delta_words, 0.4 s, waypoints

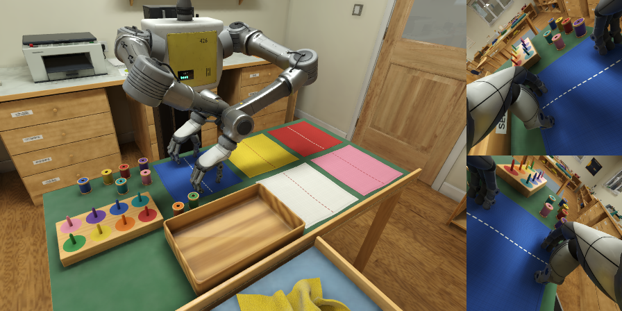R -161 582 868, 0 100 0, -84 0 -54, 55, tips 13 15 134, 25 87 136, 6 87 135, -11 88 131. L -66 581 716, 0 100 0, 84 0 54, 56, tips 13 -15 134, 25 -86 135, 6 -87 135, -11 -88 131. Base. Camera 1360, 2 55 84, 100 -4 0

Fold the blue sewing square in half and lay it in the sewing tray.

R right 0 ccw 1 close 1t500500500i500501500m500500500r500500500 L down 2 tipaway 0 close 1t500500500i500500500m500500500 B500500500
